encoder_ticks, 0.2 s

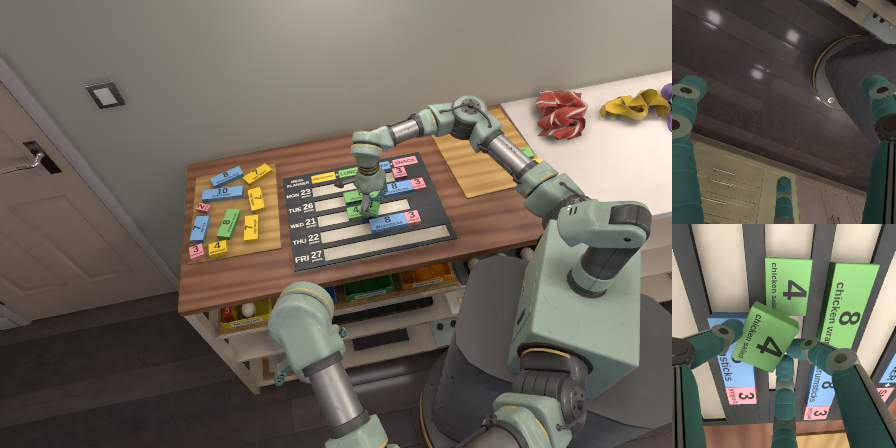R joints 106 37 -102 85 -117 111 -86, 560 -247 71, 1 -7 -100, 10 -99 7, 31, tips 0 -49 147, 8 6 146, -9 6 147. L joints 139 51 -106 91 -117 145 -106, 424 336 289, 0 0 -100, 0 -100 0, 142, tips 0 82 147, 71 -41 147, -71 -41 147. Torso joints 264. Base. Camera 236 520 1041, 32 -53 -79, -91 -40 -10
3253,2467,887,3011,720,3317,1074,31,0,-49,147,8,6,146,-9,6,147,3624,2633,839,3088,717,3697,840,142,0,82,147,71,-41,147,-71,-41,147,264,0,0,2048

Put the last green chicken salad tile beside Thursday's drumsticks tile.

3247,2414,881,2994,734,3279,935,15,0,-34,145,4,0,143,-4,-2,142,3624,2633,839,3088,717,3697,840,142,0,82,147,71,-41,147,-71,-41,147,264,0,0,2048
